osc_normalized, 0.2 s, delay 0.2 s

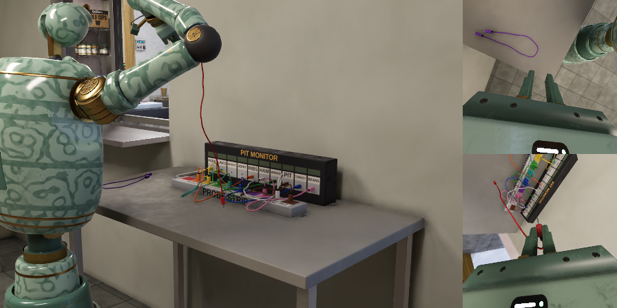R 366 -228 1342, 71 0 -71, 48 74 47, 11. L 365 370 1085, 7 -29 -96, -97 -23 0, 23. Base. Camera -685 -1436 1311, 71 68 -18, 69 -72 0

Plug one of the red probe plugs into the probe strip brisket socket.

[0.090, 0.106, -0.221, -0.046, 0.141, 0.076, 1.00, 0.000, 0.000, 0.000, 0.000, 0.000, 0.000, 0.57, 0.000, 0.000, 0.000]
